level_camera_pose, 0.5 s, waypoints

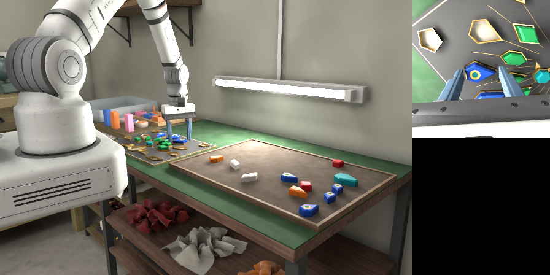R -105 326 1174, 0 100 0, -95 0 -31, 58. Base. Camera 355, -1 27 96, 100 3 0
R474581544500600500405500469058 B500500500

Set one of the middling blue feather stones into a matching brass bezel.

R486572529500600500401500485058
